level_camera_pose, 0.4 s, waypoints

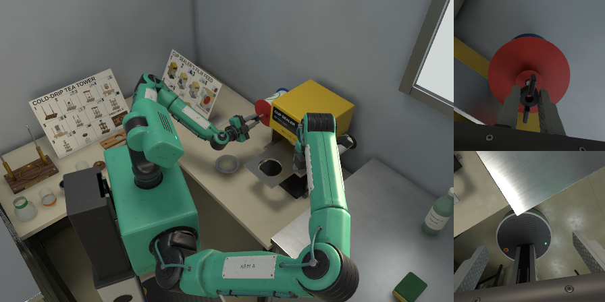R 226 878 740, 0 100 0, 35 0 -94, 110. L 121 1168 1345, 76 0 65, -31 -88 36, 23. Base. Camera 2152, 0 71 70, 100 0 0
R556719435500600500535500406110 L530792586576500565469412536023 B500500500

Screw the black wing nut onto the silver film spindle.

L532792587576500565469412536001
